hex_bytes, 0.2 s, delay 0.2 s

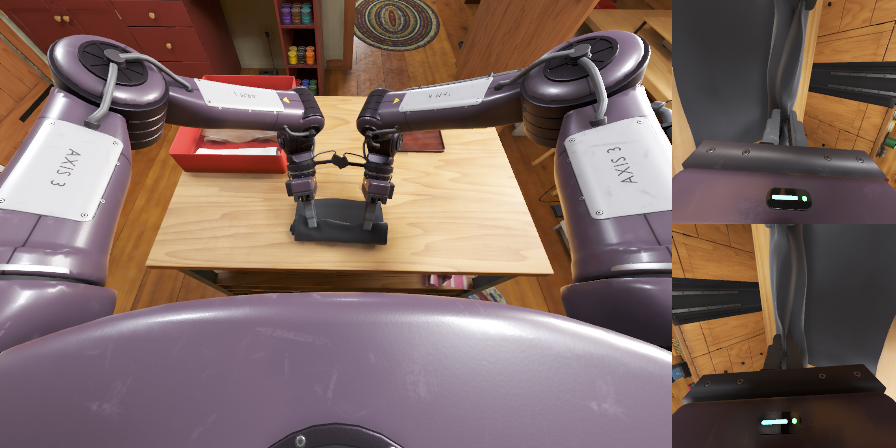R 80 552 288, -14 76 -64, 0 64 76, 6. L -61 553 296, 15 76 -63, 1 -64 -77, 11. Base. Head 0 63. Camera 605, 0 89 46, 100 0 0

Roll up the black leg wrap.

80087580586D7F281CF237F77858007948017F8EAA800800800800800
